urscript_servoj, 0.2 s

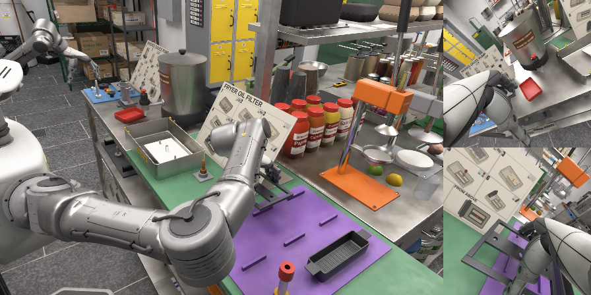R joints 78 95 -65 108 -102 66 -132, 588 -394 112, 4 0 -100, 98 -18 4, 104, tips 8 -16 129, 25 120 130, 7 120 132, -11 120 127. L joints 6 92 35 124 93 -94 36, 464 489 233, 0 0 -100, -100 0 0, 104, tips 9 10 133, 25 -112 135, 7 -113 135, -11 -113 131. Torso joints 586. Base. Camera -10 -840 676, 61 60 -51, 72 -69 4
servoj([1.3586, 1.6578, -1.1335, 1.8884, -1.7756, 1.1476, -2.2997]) # right
rq_move(0) # right
set_thumb([0.008, -0.016, 0.129]) # right
set_index([0.025, 0.120, 0.130]) # right
set_middle([0.007, 0.120, 0.132]) # right
set_ring([-0.011, 0.120, 0.127]) # right
servoj([0.1119, 1.5977, 0.6166, 2.1557, 1.6171, -1.6336, 0.6277]) # left
rq_move(0) # left
set_thumb([0.009, 0.010, 0.133]) # left
set_index([0.025, -0.112, 0.135]) # left
set_middle([0.007, -0.113, 0.135]) # left
set_ring([-0.011, -0.113, 0.131]) # left
set_torso([0.586])
set_base([0.000, 0.000, 0.0000])

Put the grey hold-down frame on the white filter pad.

servoj([1.4151, 1.5638, -1.1174, 1.9443, -1.8106, 1.2488, -2.1705]) # right
set_thumb([0.007, 0.004, 0.133]) # right
set_index([0.025, 0.107, 0.134]) # right
set_middle([0.007, 0.112, 0.133]) # right
set_ring([-0.011, 0.117, 0.128]) # right
servoj([0.1101, 1.5934, 0.6195, 2.1572, 1.6156, -1.6351, 0.6272]) # left
set_base([0.000, 0.000, 0.0002])
